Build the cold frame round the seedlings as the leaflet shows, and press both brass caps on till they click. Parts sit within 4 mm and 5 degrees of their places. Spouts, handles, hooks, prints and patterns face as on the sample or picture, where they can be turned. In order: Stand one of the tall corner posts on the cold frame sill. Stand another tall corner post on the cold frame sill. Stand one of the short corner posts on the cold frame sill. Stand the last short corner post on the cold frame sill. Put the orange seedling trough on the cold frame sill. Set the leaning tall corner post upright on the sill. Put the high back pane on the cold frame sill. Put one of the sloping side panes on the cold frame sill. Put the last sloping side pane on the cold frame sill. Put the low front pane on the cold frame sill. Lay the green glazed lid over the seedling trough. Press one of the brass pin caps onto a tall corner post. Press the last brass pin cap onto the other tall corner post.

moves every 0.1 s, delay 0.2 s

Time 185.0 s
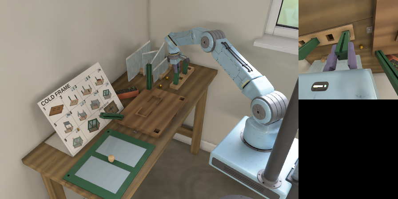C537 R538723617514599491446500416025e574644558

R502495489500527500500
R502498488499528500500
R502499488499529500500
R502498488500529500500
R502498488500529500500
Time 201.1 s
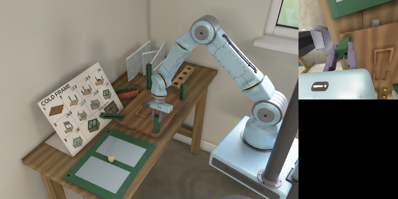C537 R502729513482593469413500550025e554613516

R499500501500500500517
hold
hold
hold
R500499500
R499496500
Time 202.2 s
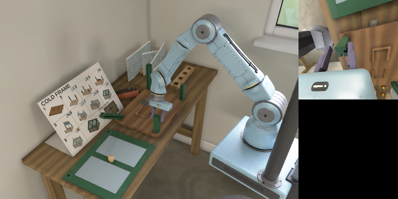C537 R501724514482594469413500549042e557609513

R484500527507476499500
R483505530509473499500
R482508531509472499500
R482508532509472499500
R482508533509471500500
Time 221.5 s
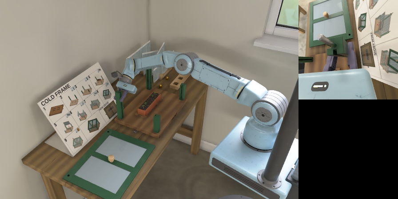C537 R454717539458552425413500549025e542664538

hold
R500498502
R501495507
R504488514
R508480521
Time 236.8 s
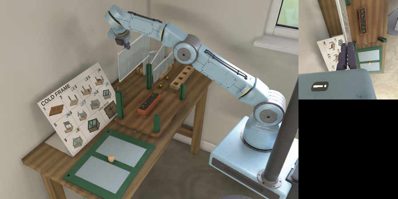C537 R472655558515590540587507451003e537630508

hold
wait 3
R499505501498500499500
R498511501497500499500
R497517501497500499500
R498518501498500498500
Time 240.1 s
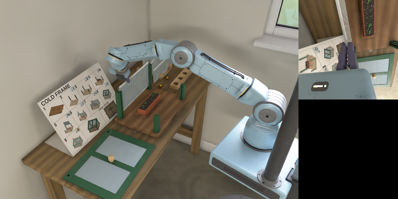C537 R469706559519592535587500451003e535640515

R500506500
R500505500
hold
hold
R500502501500500499514
hold
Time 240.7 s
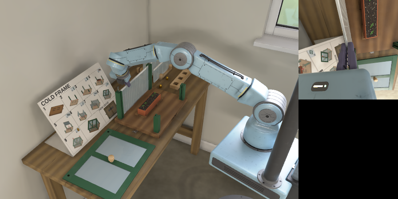C537 R470709559519592535587501451003e535641515

R500501500
hold
R501498499
R502496499
R502490499
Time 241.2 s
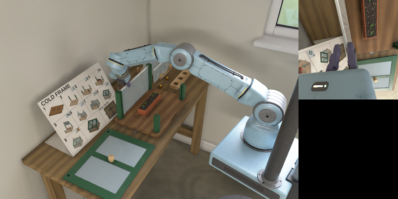C537 R470710559520592535587500451020e534642515

R502482499
R504480508501499502526
R506483526503497505500
R508489543505495508500
R510495553507494509500
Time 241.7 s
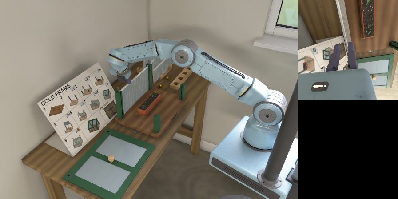C537 R471702561517592536588502452026e538636516

R511499557507494510500
R511500558507494511500
R511500559507494512500
R511499558507494511500
R510500559507494511500
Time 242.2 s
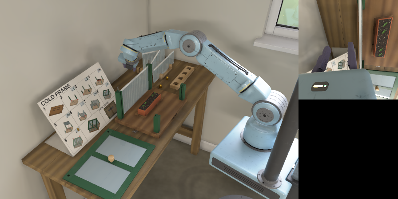C537 R477700590497588548590524463046e549632530

R510500558507494512500
R511500558506494512500
R511500558506494512500
R510500557506494511500
R510500557506494511500
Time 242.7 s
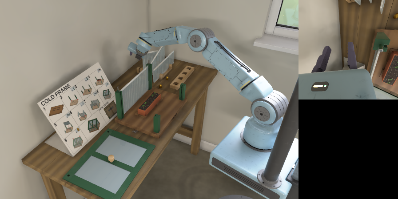C537 R482700619476579556586544475046e557637543

R509504551506494510500
R507512540504496509500
R504517527503497506500
R502517512
R500511502
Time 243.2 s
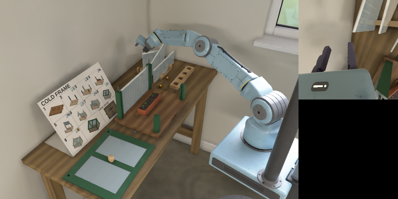C537 R488703648456566560577562488046e567658559

R500505500
hold
hold
hold
hold
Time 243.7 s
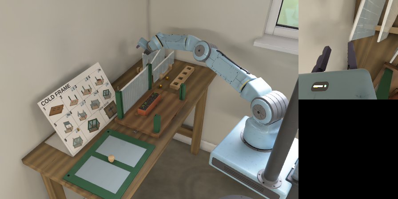C537 R488707649454565561577563490046e567660559

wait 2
R500504502
R501509504
R502516506
R502518508500500501500
R501516507
R500512505
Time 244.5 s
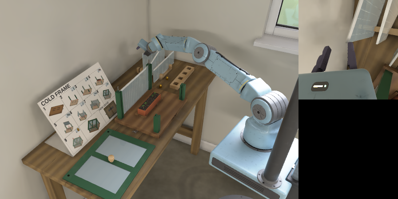C537 R489711651454565561577563490046e566665560

R500506503
R500504502
hold
hold
R500499500500500500460
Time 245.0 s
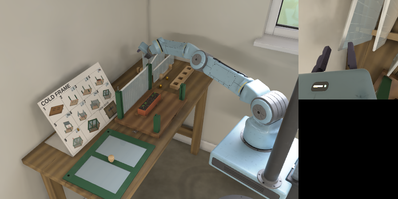C537 R489716653454565560577564490046e564674559

R500500500500500500460
R500500501500500500460
R500500500500500500464
hold
R500501500
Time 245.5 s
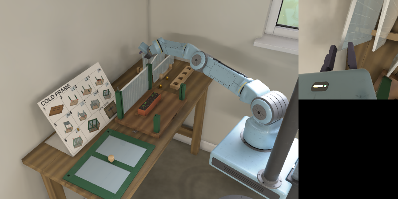C537 R489716654454565560576564490024e564675559

R498501500
R495501495499501500500
R491501488498501498500
R484501478496502497500
R480501471494503496500
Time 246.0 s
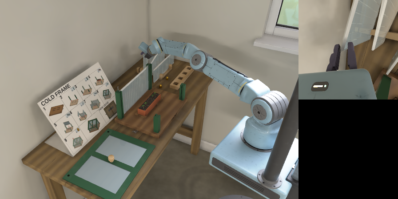C537 R490716653456567560577562488019e564673559

R479500469494503496500
R480499470494502496500
R483499476495502497500
R487499482497501498500
R492499491499500500500
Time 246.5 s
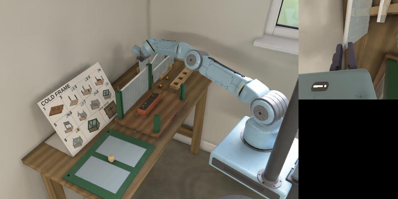C537 R482716638468577555583551477013e555669552

hold
hold
hold
R498500501500499501535
hold
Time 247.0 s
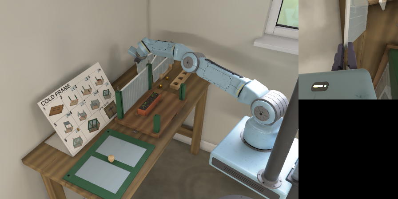C537 R478716633471580553584548473010e552669550

hold
hold
hold
hold
R500499500
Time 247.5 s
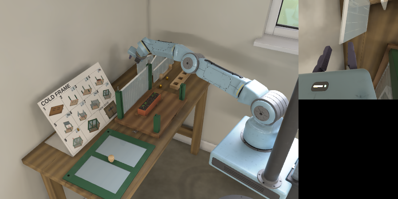C537 R478716633471579553584548474045e552670550

R502495500500500501500
R506491500500499502500
R509489505497498508500
R509490510494496513500
R508491515493496516500
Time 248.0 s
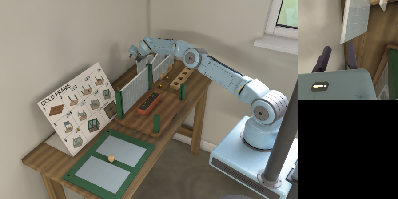C537 R479713633468579553583551475045e554664551

R507492515493496516500
R505494512494497512500
R504496509496498508500
hold
R501500501
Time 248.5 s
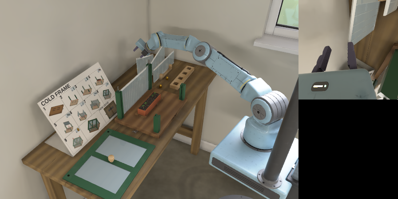C537 R484709641445573541569567473045e567664560

hold
hold
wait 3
R497504498501500499500
R495509496502500497500
R496516497
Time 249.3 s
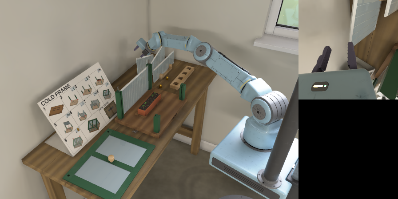C537 R484709641444572541568568473045e567664560

R498519502500500499500
R501519504
R499515502
R500508502
R499505502500500500460
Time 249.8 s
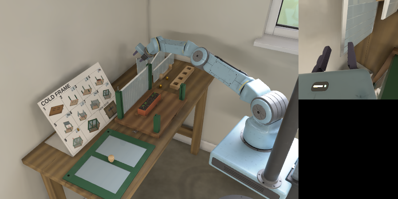C537 R482718641446573541570566473045e565670559

R499502500500500500460
R500501499500500500460
R501499501500500500462
hold
hold
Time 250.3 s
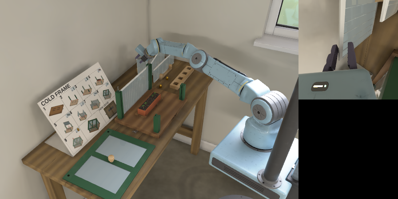C537 R483719641446573541570566473024e563673559

R499500500
R498495500
R498490500501500500500
R499483499501500499500
R502481496499500498500
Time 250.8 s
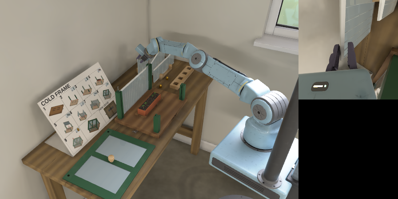C537 R483718641448575541571564471020e563673558

R505479495498501496500
R507476494497502495500
R507468492498501496500
R509460491499501497500e513462500
R511447490
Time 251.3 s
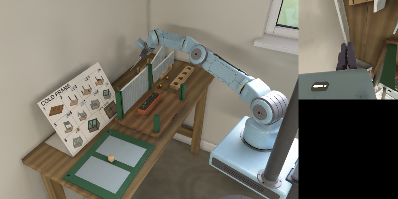C537 R486706637457582538576556465003e563661557

R510441488
R510438488
R510438488
R510438487
R511439485499502500500
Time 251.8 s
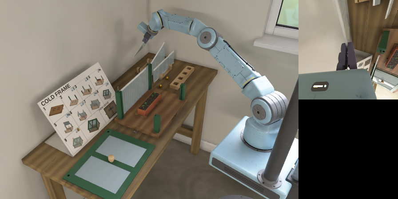C537 R491678632458582538576555465003e569642555

R514447483496509499500
R516456480494516498500
R515476479491522497500
R514493480490526497500
R512502482489528498500
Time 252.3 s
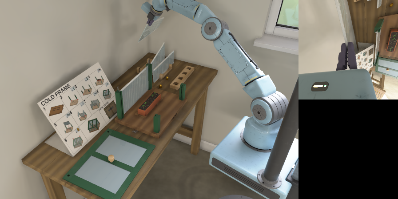C537 R499649621468587538567549445003e571625545

R512502482489529498500
R511502482488529499500
R509502483488528500500
R509502484489528501500
R507502485489528501500
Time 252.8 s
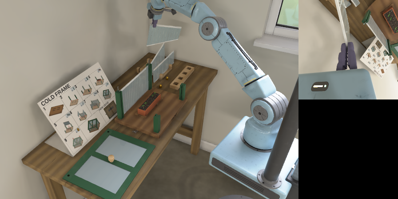C537 R504650612487594531533534412003e568622541

R506501485488528502500
R504502486489528503500
R504501487489528503500
R502502488490526504500
R498510493491523504500
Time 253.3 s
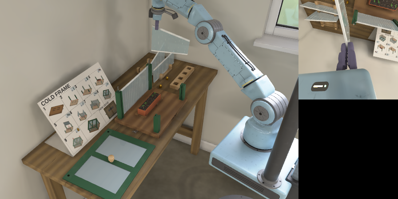C537 R508650604495599515482514403003e564626540

R497515497493519503500
R494518502496511502500
R494516504
R498509503
hold
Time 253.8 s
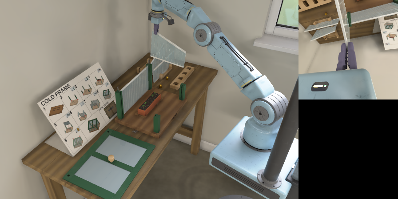C537 R506656602493600504451500413003e563629542

hold
R500499500
hold
hold
hold
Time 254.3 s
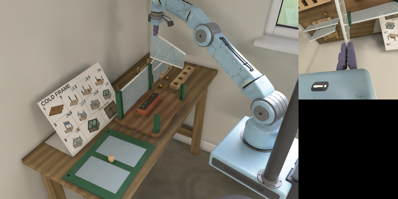C537 R506657603492600505451500413003e563630543

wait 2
R499505501499501499500
R499511502498501499500
R497517502498500499500
R498517501498500498500
R498517501
R497516501499500498500
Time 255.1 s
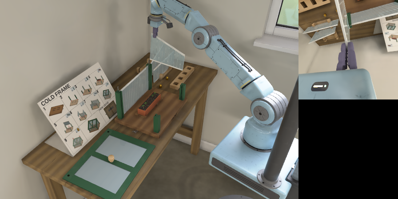C537 R505662603494600502450499413003e561634544

R499510500
R498509501
R499508501499500499500
R500506500
R498505500
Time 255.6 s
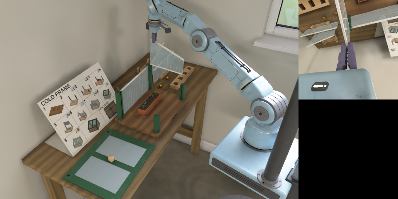C537 R504669604496600501450499413003e560637545

R500501500
R500501500
hold
hold
hold
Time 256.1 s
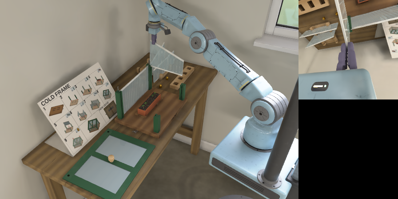C537 R504671604497600500450499413003e559639546

R499507500500500499500
R499514501499500498500
R498524501
R498530500e508492505
R500526499500500499500
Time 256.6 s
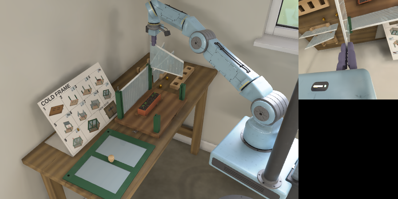C537 R503674604498600500450499413003e558641546

R500520500
R499515500
R500512500
R500515500
R500521500
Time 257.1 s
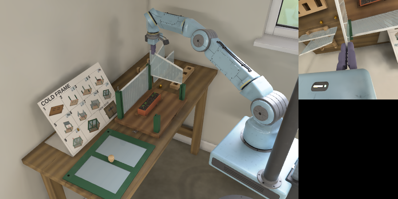C537 R503687604500600499450499413003e561639547

R500528500
R501533500
R500534499
R500532499500499500500
R500524499
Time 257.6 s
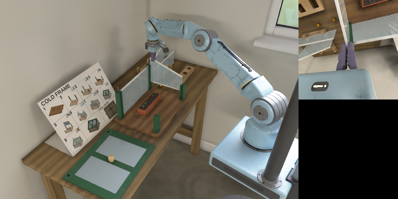C537 R503699604500600499450499413003e563640549

R501515500
R501508500
R500505500
R500502500
hold
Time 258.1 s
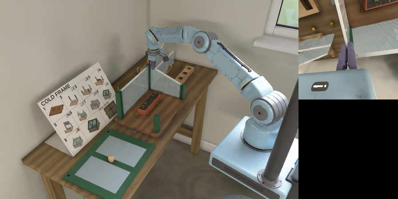C537 R503711604499600499451499413003e563643551

hold
R500501500500500500514
hold
R500501500
hold
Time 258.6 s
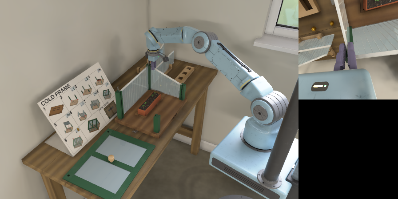C537 R503711604500600499451499413013e563644551

R500498499
R499495498
R499489497
R499483498
R499473500501498500500
